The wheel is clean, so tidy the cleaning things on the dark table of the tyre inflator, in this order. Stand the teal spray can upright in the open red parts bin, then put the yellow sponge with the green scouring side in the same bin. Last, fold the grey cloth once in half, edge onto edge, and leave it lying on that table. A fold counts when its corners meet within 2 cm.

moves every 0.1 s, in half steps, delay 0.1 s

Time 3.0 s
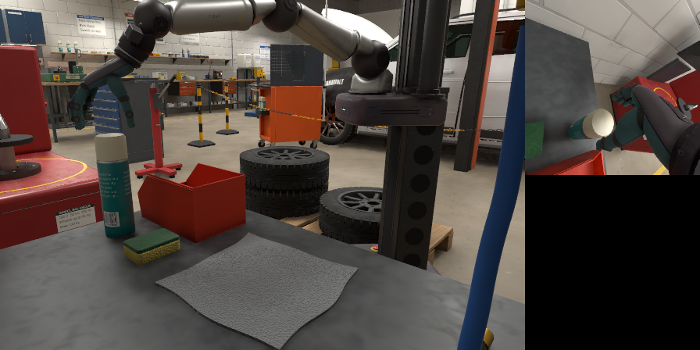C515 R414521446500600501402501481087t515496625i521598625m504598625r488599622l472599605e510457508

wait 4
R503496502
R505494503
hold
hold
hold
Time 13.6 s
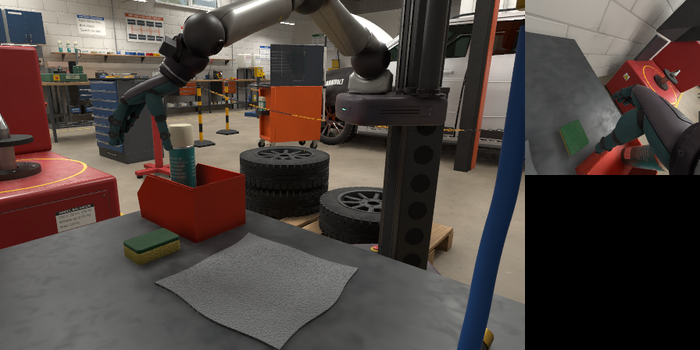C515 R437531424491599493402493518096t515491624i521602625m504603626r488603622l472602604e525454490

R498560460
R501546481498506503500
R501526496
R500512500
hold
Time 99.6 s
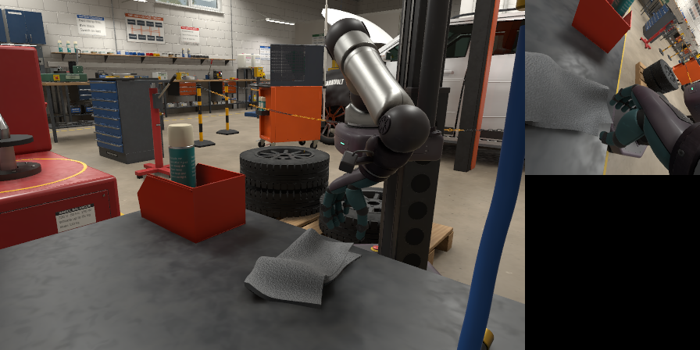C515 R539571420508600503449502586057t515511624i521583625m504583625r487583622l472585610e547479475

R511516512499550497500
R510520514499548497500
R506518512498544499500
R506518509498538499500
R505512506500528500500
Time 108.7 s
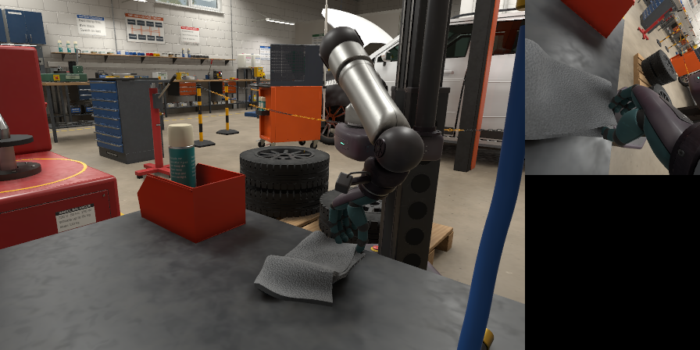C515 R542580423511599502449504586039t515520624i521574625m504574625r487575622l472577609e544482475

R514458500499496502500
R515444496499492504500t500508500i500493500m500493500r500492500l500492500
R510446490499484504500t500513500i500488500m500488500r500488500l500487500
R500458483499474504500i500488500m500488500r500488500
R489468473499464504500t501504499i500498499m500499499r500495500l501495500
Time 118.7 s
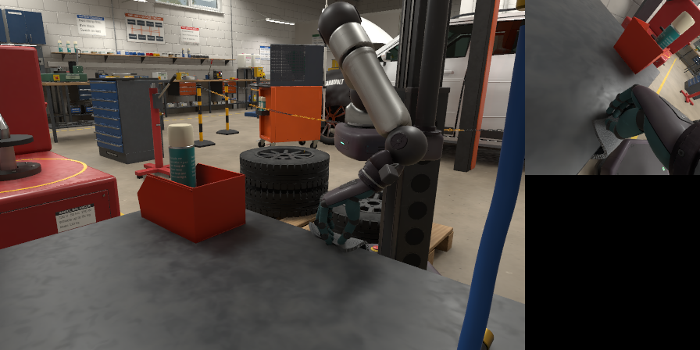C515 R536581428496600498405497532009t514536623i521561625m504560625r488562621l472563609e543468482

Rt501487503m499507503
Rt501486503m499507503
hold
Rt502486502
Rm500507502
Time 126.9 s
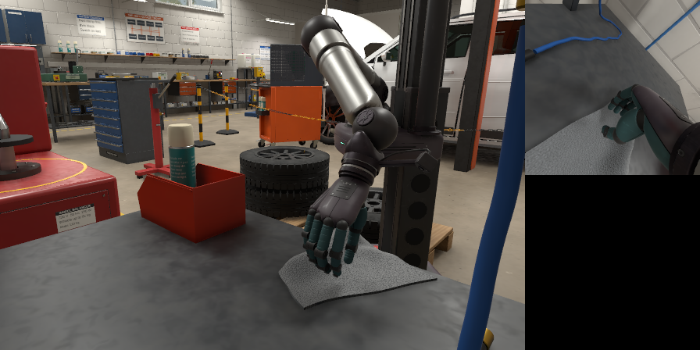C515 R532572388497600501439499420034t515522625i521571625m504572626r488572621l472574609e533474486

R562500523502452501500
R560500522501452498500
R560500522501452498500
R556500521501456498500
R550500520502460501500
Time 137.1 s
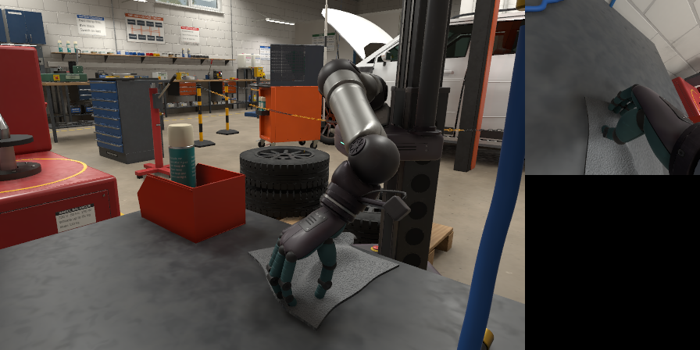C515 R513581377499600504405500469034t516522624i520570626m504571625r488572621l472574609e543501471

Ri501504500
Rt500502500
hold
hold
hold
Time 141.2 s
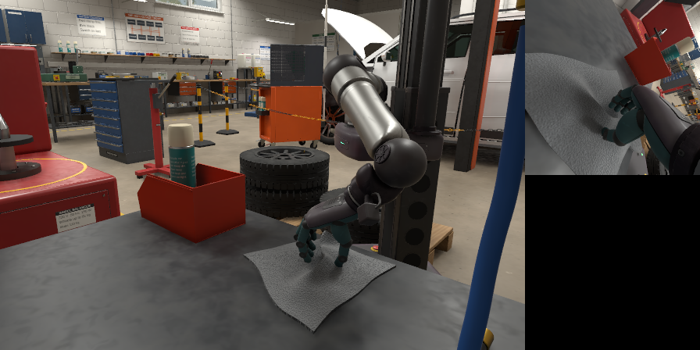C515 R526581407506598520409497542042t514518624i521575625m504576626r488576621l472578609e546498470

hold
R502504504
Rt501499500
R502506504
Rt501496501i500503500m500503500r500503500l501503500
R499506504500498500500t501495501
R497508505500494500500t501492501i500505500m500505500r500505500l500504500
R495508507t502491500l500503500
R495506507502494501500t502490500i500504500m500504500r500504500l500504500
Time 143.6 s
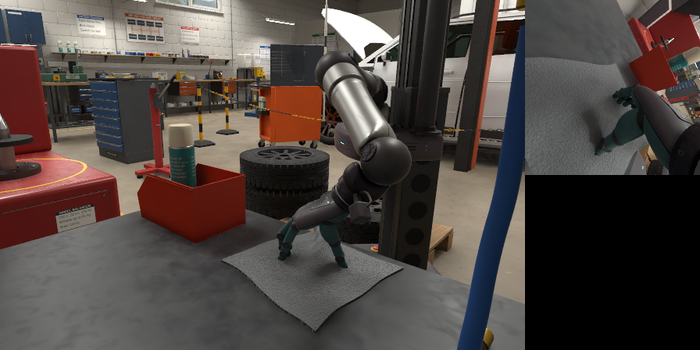C515 R520581408506598520405499533096t515488623i521605624m504599626r487600622l473597606e541495473

R494506505t502499500i501503499m500505500r500505500l499506497
R494506505i501502499
R492506504499498502500
R494506505t501503501
R497506505t501505502i500499500
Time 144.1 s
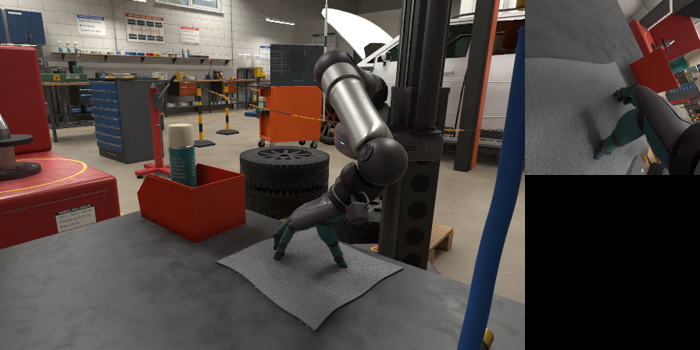C515 R519582409505598520405498531096t515483621i521608623m504605626r487606622l472603603e540495473

Rt501507503
Rt501508503i500498501
Rt502508503i500497501
Rt502508503i500494502
Rt502509503i500493502
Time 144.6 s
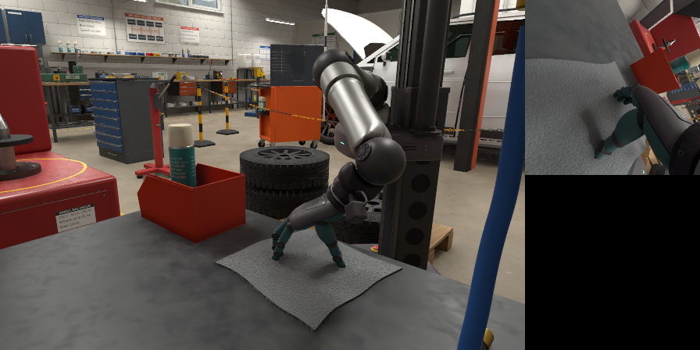C515 R518581409505598520405498531096t514485622i521607623m504605626r487606622l472603603e540494473

Ri500492503
Rt503509503i501492503
Ri501491502
Ri501491502
hold
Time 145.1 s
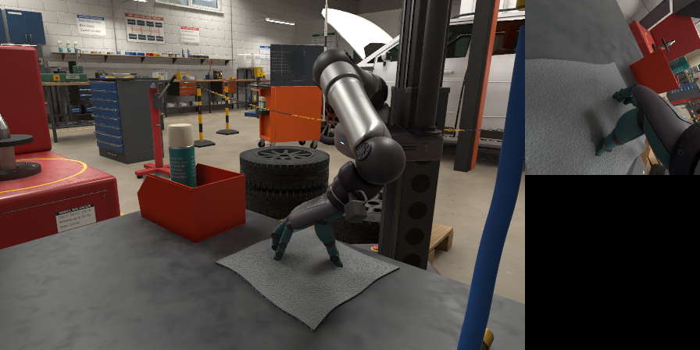C515 R518581409504598520405498531096t514489623i521601625m504605626r487606622l472603603e540494473

hold
R504502505t502508502i500494502m500496500r500495500l500496502
R503492507500502500500t501506501i500498500
R504472512497502501500t501504501i500499500m500496500r500495500
R506452519493506503500t500504501m501500500r500495500l500497502
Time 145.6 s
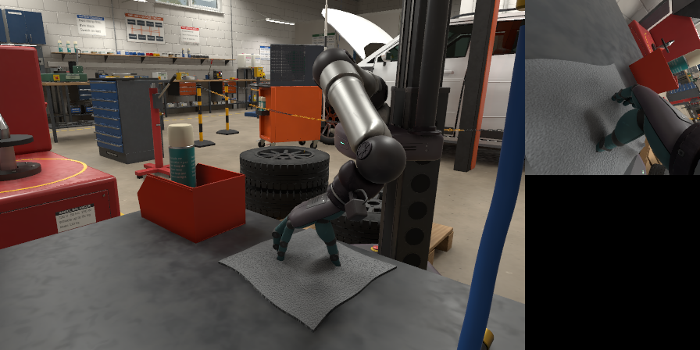C515 R518580409505598520405498531090t515495625i521598626m504601626r487601622l472600605e539493474

R511440534492510504500t500509501i500497500m500498500r500495500l501497502
R516444550492516504500t500515502i500493501m500497500
R522458566493522503500t500506499i500492499m500490500r500491500l501496502
R524472578493524503500t500504498i500492499m500488500r500488500l500489503
R525482580493524503500t500502498i500493499m500488500r500488500l500489502
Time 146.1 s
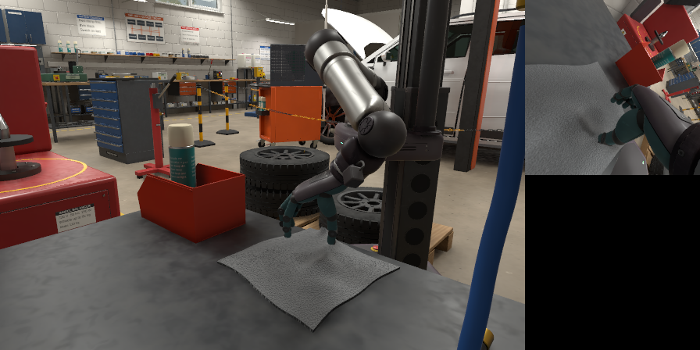C515 R521571419504599514409498542070t515506625i521589626m504592626r487589622l473592608e535481481

R524488578495522504500t500508500i500490500m500488500r500495500
R518490561496518502500t500504500i500495500m500495500r500495500l500496500
R514494544497514501500t500504500i500495500m500495500
R509496526t500503500
Rt500503500i500497500
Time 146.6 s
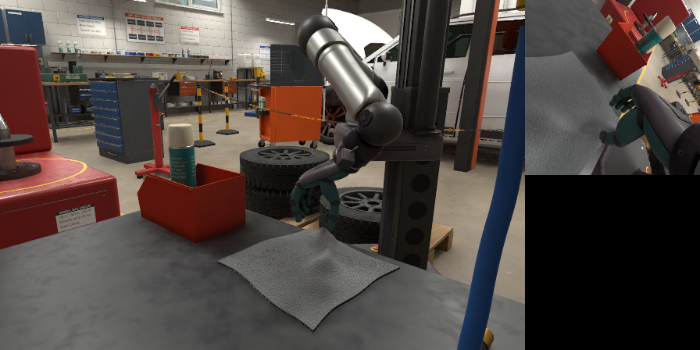C515 R525569430504599510415498552053t515513624i521580625m504581626r488581622l473582609e531474487

Rt500509499i500494499m500497499
Rt500502500i500498500m500498500
Rt500499500i500502500m499500500
Rm500501500
hold
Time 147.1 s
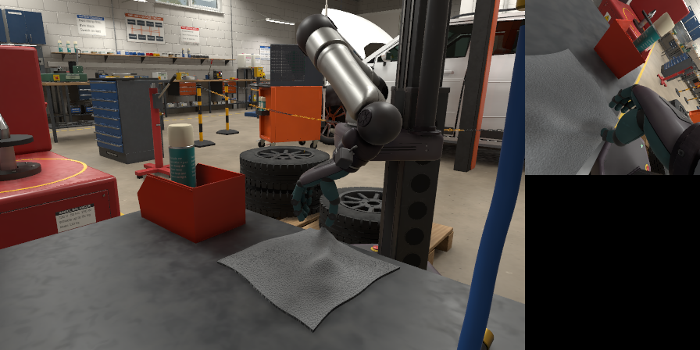C515 R525569430504599510415498553049t515515624i521579625m504579625r488580622l473582609e531474487

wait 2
R502500501500502500500t500496500i500504500m500504500r500503500l500503500
R502502504500506500500
R504506505500514500500m500503500
R504508508503522499500
R508514510503530499500
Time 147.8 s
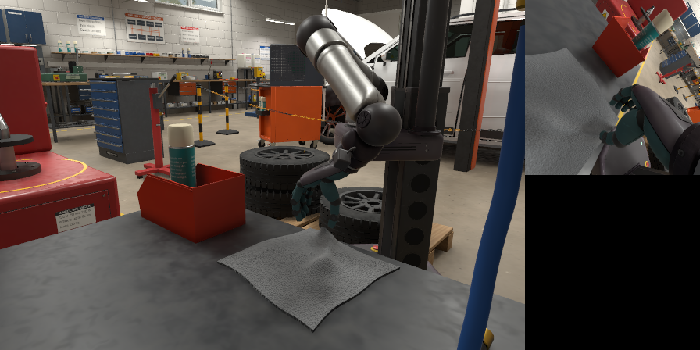C515 R525570431505599510418498558057t515511624i521583625m504583625r487583622l473585609e531475487

R510516514503536499500
R510518514501540498500
R508520513501542498500
R506518512501540498500
R506518509501534498500
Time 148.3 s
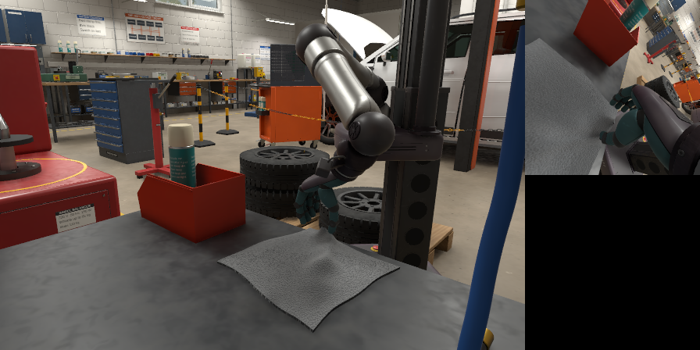C515 R527574433509599510436498577057t515511624i521583625m504583625r487583622l473585609e531480484

R506522509501522498500
R504530508501512498500
R504534508
R502530504500502500500
R503518502
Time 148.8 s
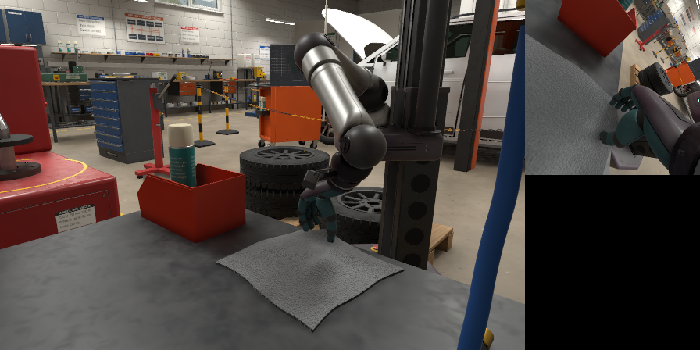C515 R528580434511599510444498583057t515511624i521583625m504583625r487583622l473585609e530485483

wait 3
R502504501
hold
R501504503500498500500t500496500i500502500m500502500r500503500l500502500
R498504503500496500500
R497506505500492500500t501492500i500504500m500504500r500504500
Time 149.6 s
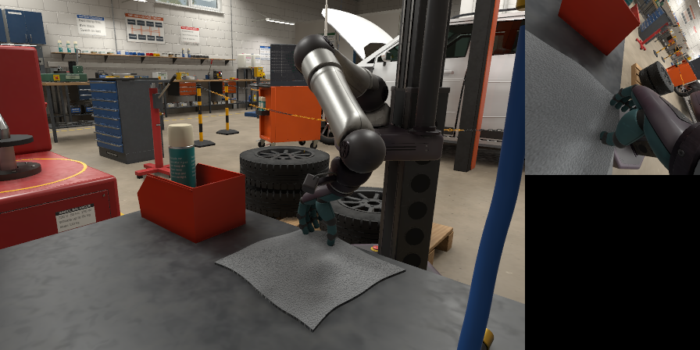C515 R527581434511599509444498583059t514510624i521584625m504584625r487585622l472587609e529485483

R495506504502492501500r500503500
R495504504502490501500t502490500i500505500m500505500r500504500l500504499
R495504504502492501500t502491500i500505500
R494506505502492501500t503489500i500508500m500505500r500505500l500506498
R494506505502492501500i501507500l500503499
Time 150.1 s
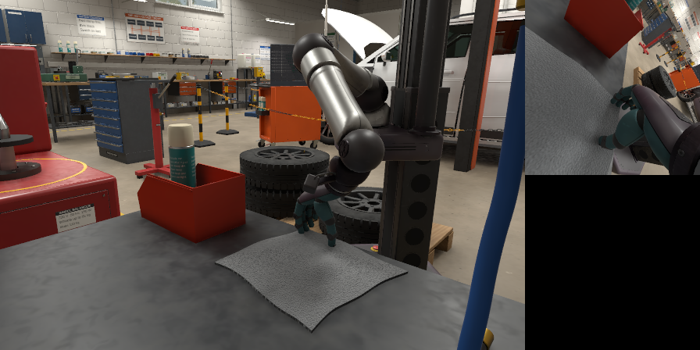C515 R526581435510599510440499580074t514501624i521590625m504590625r487591622l472592608e529485484

R494506505502492501500t503490499i501509499m500505500r500505500l500504499
R493506503502492501500t504492499i501508499l500503499
R493506503t504490498i501509499m500505500r500504500l500504498
R493506503502494501500t504493499m500503500r500503500
R495504504t504497500i500499501
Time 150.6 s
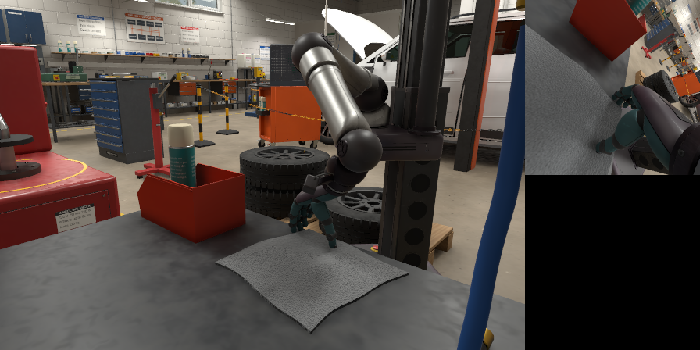C515 R524581435510599510436499577095t515489623i522602624m504597625r487597622l473596607e528484485

R498504503502496501500t504501501i499496501
Rt503503501i499496501
Rt503505501
Rt503507502
Rt503508502i500498500
Rt503510502
Rt503511502
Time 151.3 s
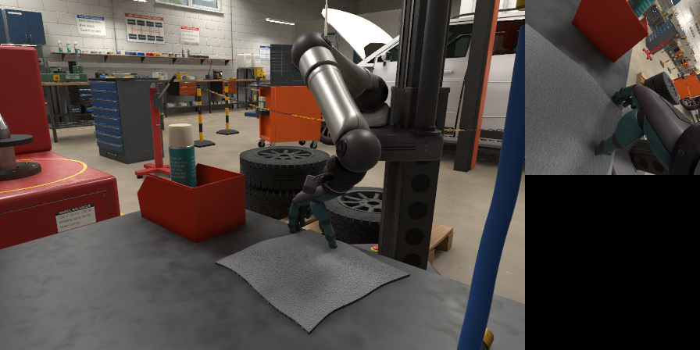C515 R524581435510599510435499576093t515489623i521598625m504597625r487598622l473595607e528484485

Rt503511502
R501506506
Rt503509502
Ri500501500
R501498506
R501488503t502509502
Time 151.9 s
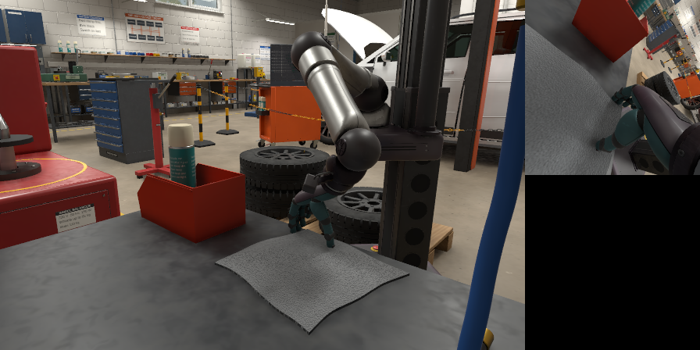C515 R524581435510599510435499576087t516496624i521598625m504597625r487598622l473596607e528484485

R499470497
R498452489t500506500i500496500m500496500r500497500l500496502
R499452484499490502500t498507499i500488500m500488500r500489500l500488503
R499466484499478502500i500488500m500488500r500489500l500488502
R500484483497466501500t499507499i500489500m500488500r500489500l500489500
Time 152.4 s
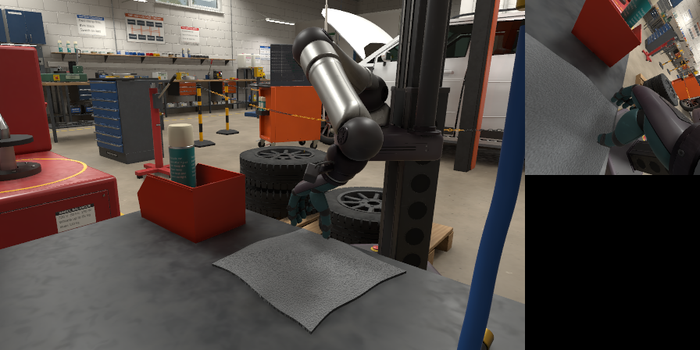C515 R523574433509599511432498573065t516508625i521588625m504587625r487589622l473584611e529480486

R498492479497458501500t499509499i500488500m500488500r500488500
R498496474497452501500t500508500i500495500m500495500r500494500l499499499
R496498471497450501500t500503500i500495500m500495500r500495500l499499500
R494498467497448501500t500498500i500499500m500499500r500497500
R493498464496450499500t500502500i500496500m500498500l500499500
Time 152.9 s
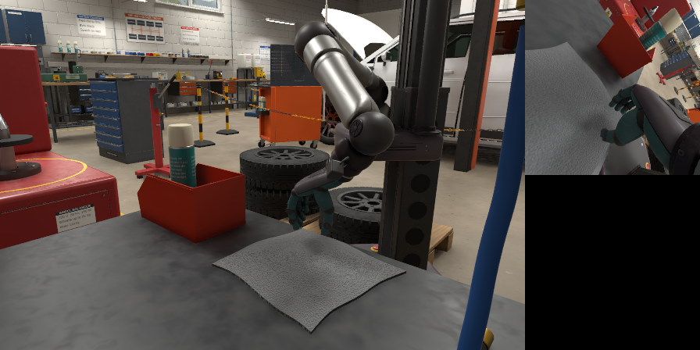C515 R522574428505599511412499548047t515515624i521578626m504577625r487578622l472578609e530478486

R493498464496448499500t500502500i500498500
R495500465496450499500t500504500i500498500m500499500
R495500465497448501500t500501500i501500500
R495500465497450501500
R493498464497450501500
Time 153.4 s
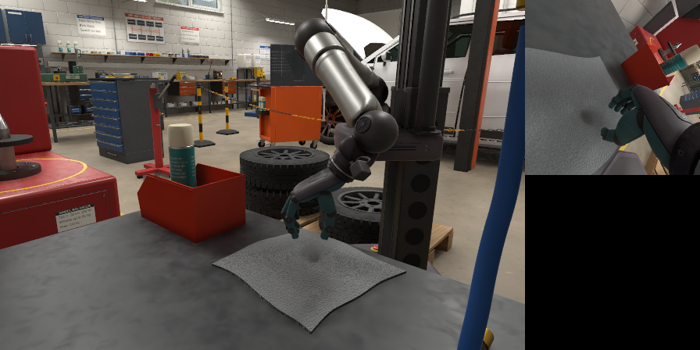C515 R521574420502599511401500515043t515518624i521575626m504576625r487576622l472578609e530476487

R493498464496450499500
R493498464496448499500i499500500
R494500467496448499500
R494500467494448501500
R495500465494450501500
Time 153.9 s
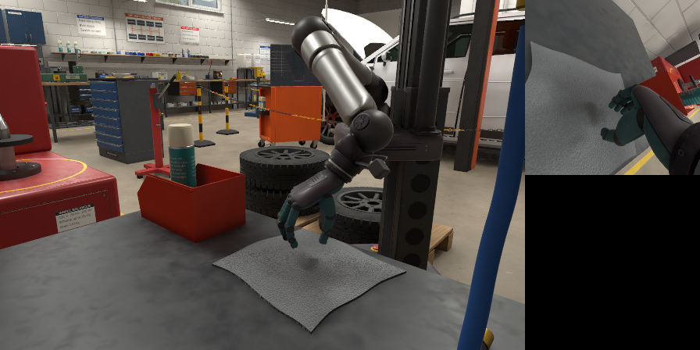C515 R519574414499600509402501483043t515518624i521576626m504576625r487576622l472578609e529475489

R493500464496450499500
R495500465496450499500
R494500469497452501500
R495498472497458501500
R496498478497468501500
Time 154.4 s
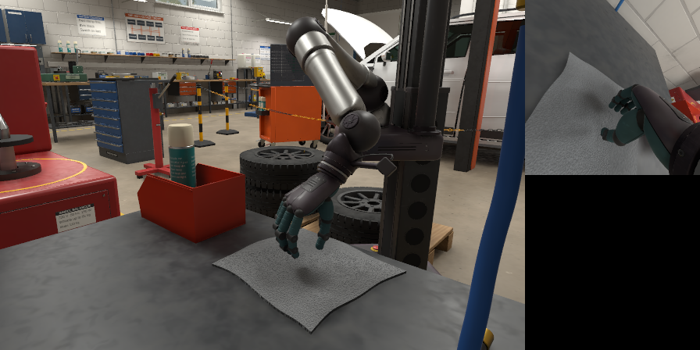C515 R517574406497600506415500448043t515518624i521576626m504576625r487576622l472578609e525475493

R499498484497478501500
R498498492
R499498497498494499500
hold
hold
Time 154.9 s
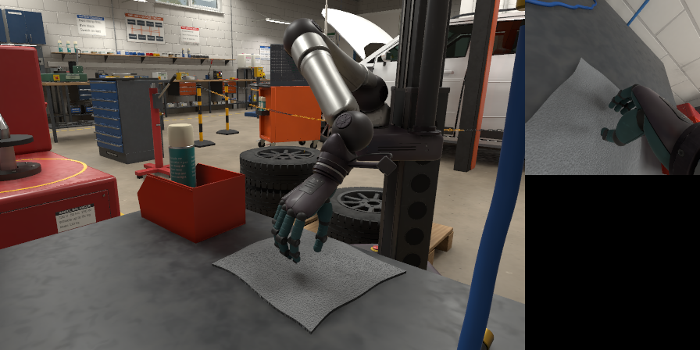C515 R517574404497600504420500440043t515518624i521576626m504576625r487576622l472578609e524475494

hold
R499504502500498500500
R497512501498496499500
R492522502
R490528500497494498500
R490528500497494498500
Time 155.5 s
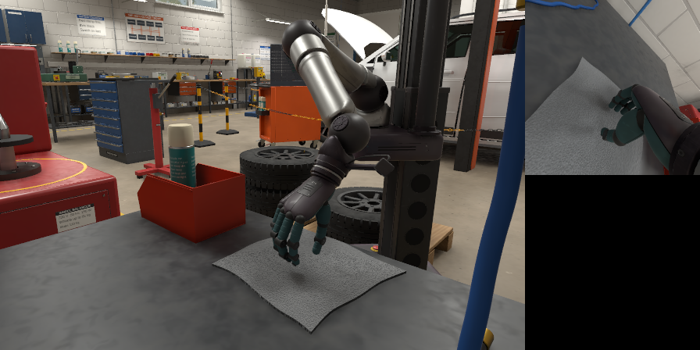C515 R516577403497600504421500438043t515518624i521576626m504576625r487576622l472578609e522477494

R492524502497494498500
R493514503
R496506502
hold
R502500501
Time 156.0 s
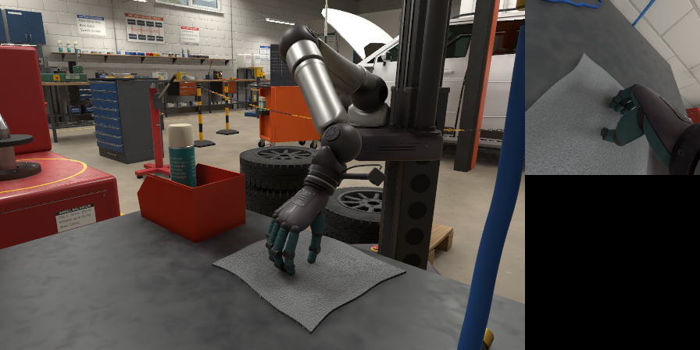C515 R514581403498600502423500436043t515518624i521576626m504576625r487576622l472578609e521479495

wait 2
R502500501
R502504501
R502506501t500501500
Ri501500500
R505508506
R510506514500498500500i501501500
R521506526500496500500
R532508542500492500500
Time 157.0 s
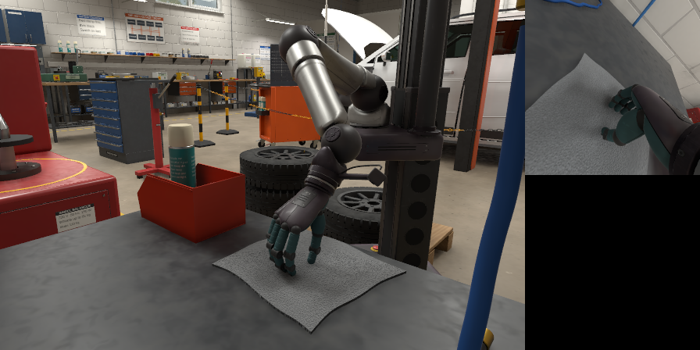C515 R515581404498600502424500435042t515520624i522577625m504576625r487576622l472578609e521478495

R541506553500490500500t500498500
R547506559500488500500i500498500
R549508563502488501500t500496500
R549506563502488501500i499498500
R548506560502490501500t500495501
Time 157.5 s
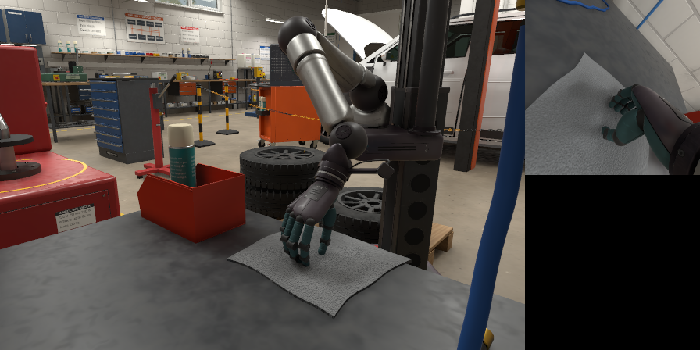C515 R524581415498600501429499430042t515520624i521577625m504576625r487576622l472578609e521472500

R545508558i499498500
R543508554
R542508551t500495501i500498499
R541506550t500494501
R541506550
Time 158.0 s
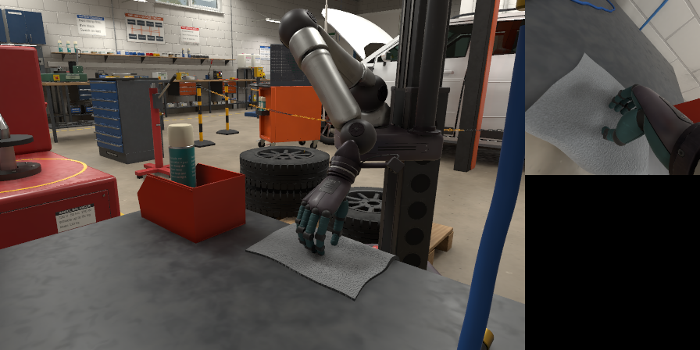C515 R532581424498600502431500428040t515520624i520574625m504576625r487576622l472578609e521468502

R539506546t500493501i501501501
R533506540
R524506529
R515506520t500501500
Rt500504499
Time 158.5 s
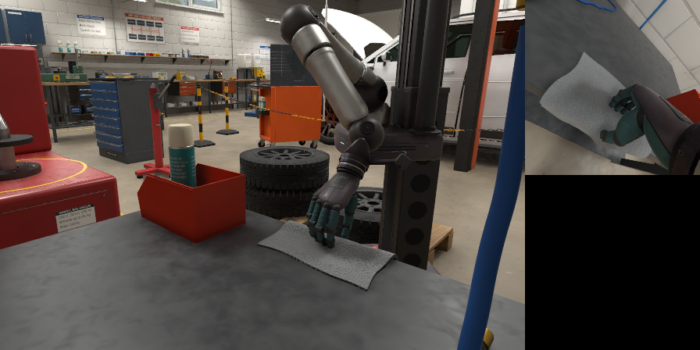C515 R537581431497600501431499428048t515514625i521577626m504576625r487576622l472578609e522466503

hold
Ri499497500
R502506504
hold
hold
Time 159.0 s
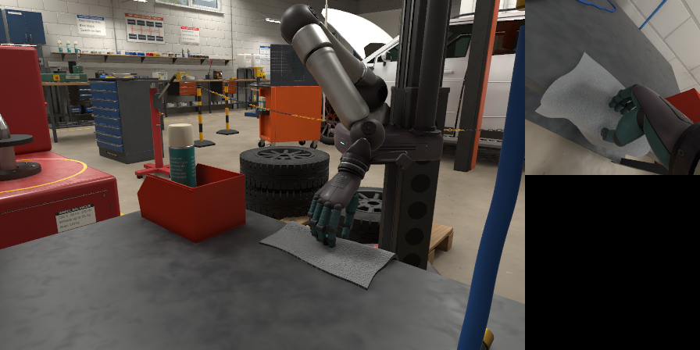C515 R538581431497600501431498428044t515518624i521577626m504576625r487576622l472578609e522465503

Ri500497499
hold
hold
Ri500498500
R502504504501500498500
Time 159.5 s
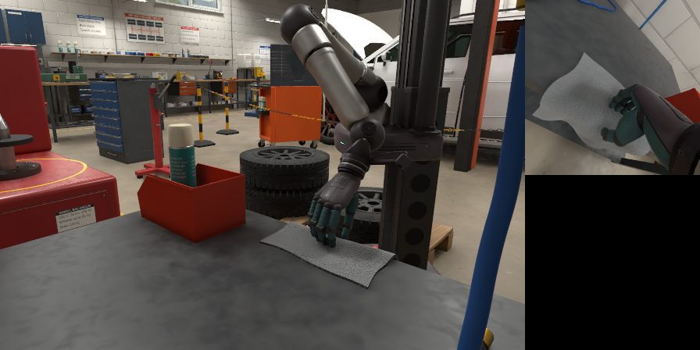C515 R538581431497600501431499428043t515518624i521575625m504576625r487576622l472578609e522466503

hold
Ri501498501
hold
Ri501499501
hold
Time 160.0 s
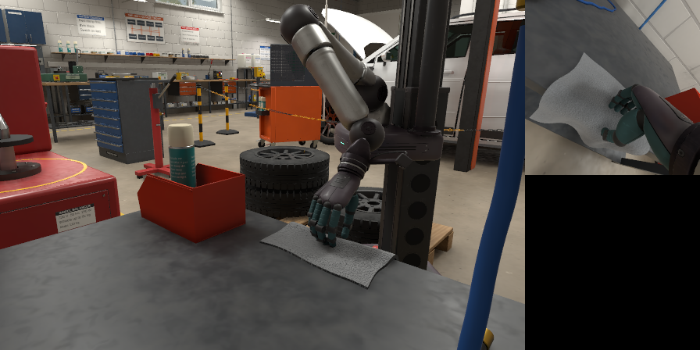C515 R537581431497600501431499428043t515518624i521575625m504576625r487576622l472578609e522465504

hold
hold
hold
hold
hold
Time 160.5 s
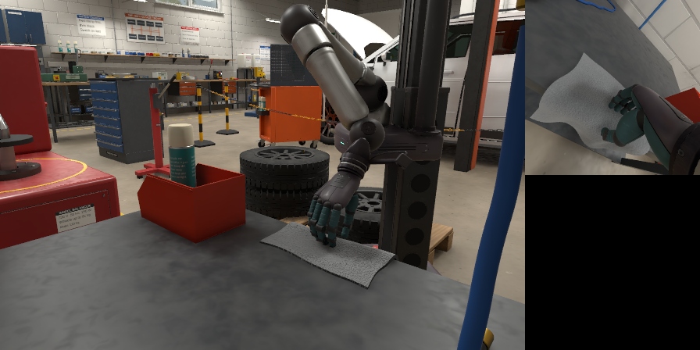C515 R537581431497600501431499428043t515518624i521575626m504576625r487576622l472578609e522465504

Ri501500500
Ri500501500
hold
hold
hold
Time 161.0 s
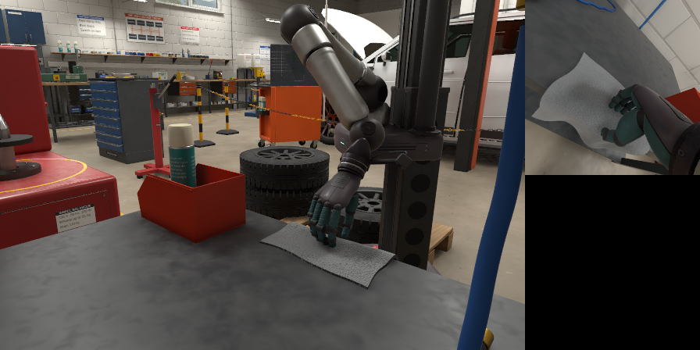C515 R538581431497600501431499428043t515518624i521575625m504576625r487576622l472578609e522465504

hold
hold
hold
hold
hold
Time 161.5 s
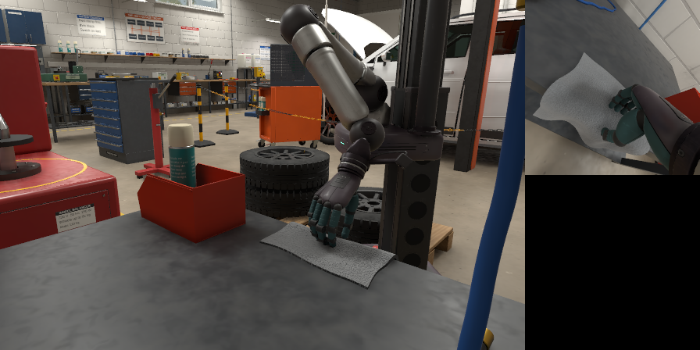C515 R538581431497600501431499428043t515518624i521575625m504576625r487576622l472578609e522465504

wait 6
R501506503500498500500
R502506504498498503500i501501500
R504508505493500507500
R505508506488500511500
R507508507483500515500i500502501
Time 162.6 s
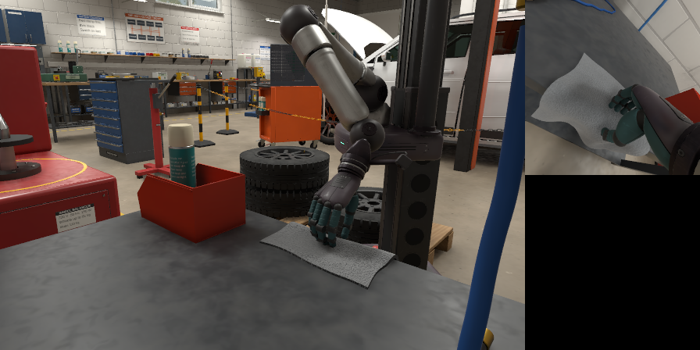C515 R538581432495600498431495428043t515518624i521575625m504576625r487576622l472578609e522466503

R507508507480500518500
R507510507476500520500
R505510506475500522500
R507510507474498523500
R505510506474498523500
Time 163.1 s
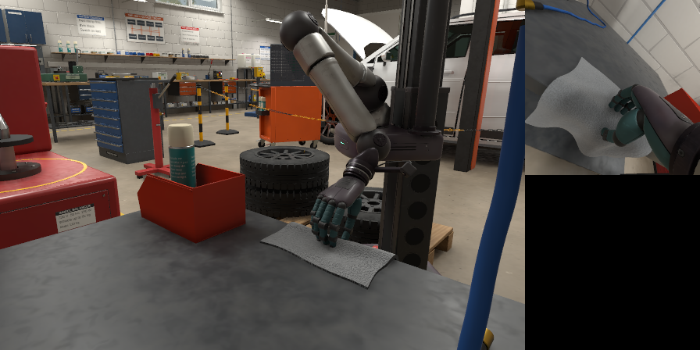C515 R538583432482597484433476430044t515518624i521577626m504576625r487576622l472578609e522472498

R508510506472498522500i500499500
R507508505472500522500i500499500
R507508505472500522500
R505510503474500523500
R505510503474500523500
